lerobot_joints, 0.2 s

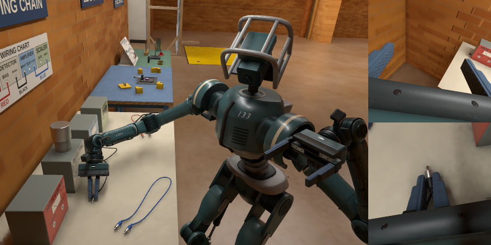R joints 49 37 -43 70 -94 67 -51, 603 -198 17, 28 61 -74, 90 -43 0, 11. L joints -8 62 79 142 -93 87 21, 315 393 404, 97 -6 -24, -8 -100 -5, 110. Torso joints 378. Base. Camera 817 704 755, -51 -75 -43, -84 55 5
{"right_j1.pos": 49.2, "right_j2.pos": 36.5, "right_j3.pos": -43.0, "right_j4.pos": 70.0, "right_j5.pos": -94.5, "right_j6.pos": 67.0, "right_j7.pos": -51.4, "right_grip.pos": 10, "left_j1.pos": -8.5, "left_j2.pos": 61.9, "left_j3.pos": 79.0, "left_j4.pos": 142.1, "left_j5.pos": -93.1, "left_j6.pos": 87.0, "left_j7.pos": 20.6, "left_grip.pos": 100, "t1.pos": 378.0, "forward.pos": 0.0, "left.pos": 0.0, "turn_left.pos": 0.0}

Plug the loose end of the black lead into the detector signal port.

{"right_j1.pos": 48.0, "right_j2.pos": 38.7, "right_j3.pos": -43.0, "right_j4.pos": 75.4, "right_j5.pos": -97.0, "right_j6.pos": 64.7, "right_j7.pos": -43.7, "right_grip.pos": 0, "left_j1.pos": -8.5, "left_j2.pos": 61.9, "left_j3.pos": 79.0, "left_j4.pos": 142.1, "left_j5.pos": -93.0, "left_j6.pos": 87.0, "left_j7.pos": 20.6, "left_grip.pos": 100, "t1.pos": 378.0, "forward.pos": -0.1, "left.pos": -0.1, "turn_left.pos": 0.0}
